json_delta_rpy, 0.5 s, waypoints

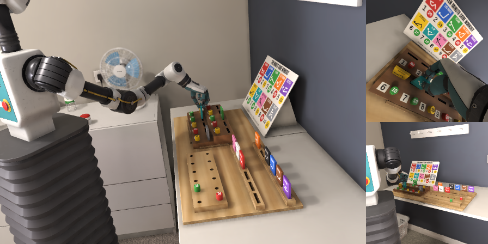R 664 -296 1010, 1 -3 -100, 65 -76 3, 4, tips 15 36 124, 24 55 125, 6 54 125, -11 43 56, -22 42 51. Base. Camera -555 -1158 1574, 71 58 -39, 58 -80 -12

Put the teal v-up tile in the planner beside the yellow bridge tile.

{"arm": {"position": {"x": 0.6, "y": 0.0, "z": -0.2}, "rotation": {"roll": -1.3, "pitch": -0.5, "yaw": 1.3}, "grip": 0.00, "thumb": {"thumb_x": 0.0, "thumb_y": 10.0, "thumb_z": -3.0}, "index": {"index_x": -1.0, "index_y": -5.9, "index_z": -2.0}, "middle": {"middle_x": 0.1, "middle_y": -5.6, "middle_z": -2.2}, "ring": {"ring_x": -0.2, "ring_y": 0.3, "ring_z": -0.2}, "little": {"little_x": 0.4, "little_y": 0.0, "little_z": 0.0}}}
